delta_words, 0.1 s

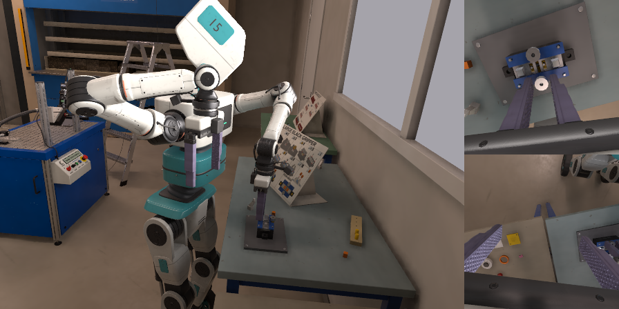R -58 352 828, 0 100 0, 42 0 91, 128. L 136 599 1047, -1 100 0, -24 0 -97, 28. Base. Camera 678, 2 33 94, 100 -6 0

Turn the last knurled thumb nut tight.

R right 0 L right 0 ccw 28 B500500500
